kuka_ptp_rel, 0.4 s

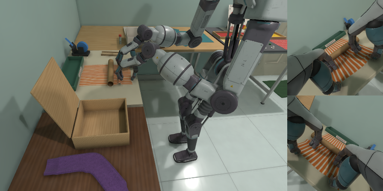R joints 3 24 -11 120 18 -64 13, 526 -195 803, 7 8 -99, 98 18 9, 46, tips 21 25 153, 30 91 155, 5 91 154. L joints 15 13 -38 115 -6 -72 34, 525 -43 803, 7 -8 -99, -98 16 -9, 45, tips 21 -25 153, 29 -91 155, 6 -91 155. Torso joints 552. Base. Camera 555 830 1384, -13 -76 -64, -99 12 6

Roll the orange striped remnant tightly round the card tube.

R: PTP_REL {A1 0.48, A2 -0.02, A3 -0.06, A4 -0.46, A5 0.17, A6 -0.01, A7 -0.10}
R: GRIP(34.8)
R: SET_thumb({thumb_x -0.2, thumb_y 5.8, thumb_z -0.3})
R: SET_index({index_x -0.1, index_y -6.3, index_z 0.0})
R: SET_middle({middle_x 0.1, middle_y -6.3, middle_z 0.0})
L: PTP_REL {A1 0.40, A2 -0.18, A3 0.08, A4 -0.47, A5 0.20, A6 0.06, A7 -0.12}
L: GRIP(33.1)
L: SET_thumb({thumb_x 0.1, thumb_y -6.0, thumb_z -0.4})
L: SET_index({index_x 0.0, index_y 8.0, index_z 0.0})
L: SET_middle({middle_x 0.0, middle_y 7.1, middle_z -0.1})
